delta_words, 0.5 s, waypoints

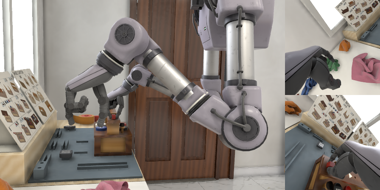R -124 243 1265, -4 99 11, -100 -5 6, 5, tips 15 31 124, 21 57 126, 5 45 63, -12 43 56, -28 40 51. L -133 144 675, 0 100 0, 100 0 -10, 38, tips 15 -10 124, 24 -82 125, 5 -44 74, -11 -40 66, -27 -38 59. Base. Camera 438, 0 12 99, 100 -2 0

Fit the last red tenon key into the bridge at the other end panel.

R down 1 open 7t501494500i501506500m500500500r500500500l500500500 L right 0 open 1t499500500i500500500m500500500r500500499l500500500 B500500500
